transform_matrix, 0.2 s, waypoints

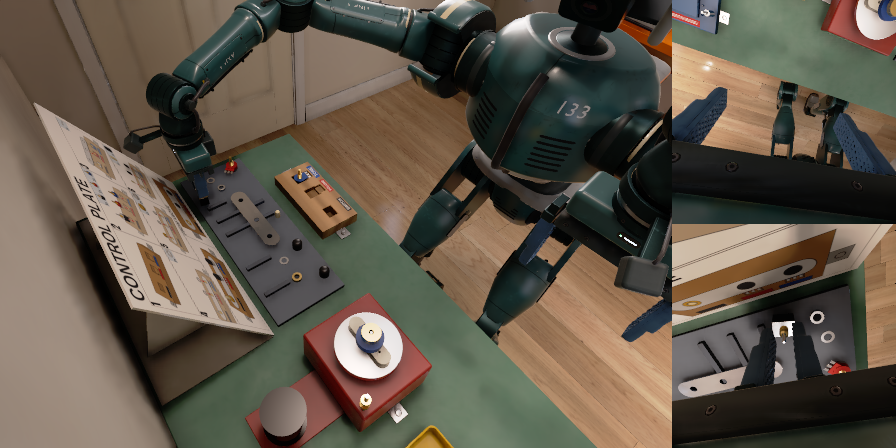R 547 -389 52, -1 0 -100, -17 -98 0, 19. L 403 223 295, 0 0 -100, 0 -100 0, 110. Base. Camera 762 209 678, -45 -44 -78, -74 67 5
right matrix: 0.985 -0.173 -0.007 0.547 -0.173 -0.985 -0.003 -0.389 -0.007 0.004 -1.000 0.052; gripper: 0.019
left matrix: 1.000 0.000 0.001 0.403 0.000 -1.000 0.000 0.223 0.001 0.000 -1.000 0.295; gripper: 0.110
base: 0.000 0.000 0.000

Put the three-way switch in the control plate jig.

right matrix: 0.986 -0.168 -0.005 0.547 -0.169 -0.986 -0.004 -0.389 -0.004 0.005 -1.000 0.046
left matrix: 1.000 0.000 0.002 0.403 0.000 -1.000 0.000 0.223 0.002 0.000 -1.000 0.295
base: -0.001 0.000 0.000
